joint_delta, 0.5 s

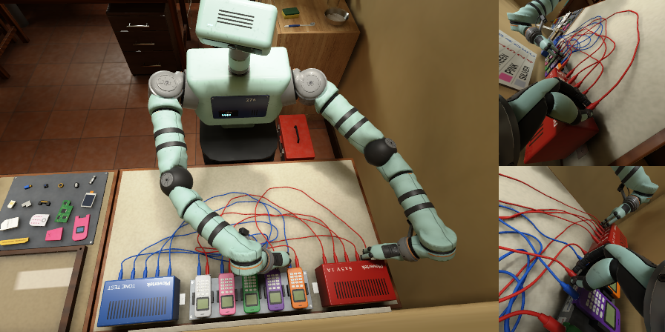R joints 86 14 -49 47 114 -85 -24, 590 79 54, 0 0 -100, 1 100 0, 4, tips 14 30 105, 20 47 105, 4 46 105. L joints 72 56 -41 40 146 -116 -52, 593 373 53, 0 0 -100, -2 100 0, 5, tips 15 -31 104, 20 -48 106, 6 -49 105. Torso joints 201. Base. Camera 740 -46 892, -51 8 -86, 9 100 4

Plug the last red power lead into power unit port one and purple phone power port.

R494509497525492505513502t500498500i500502500m500502500 L492509503522501507507502t500502500i500498500m500498500 B500500500
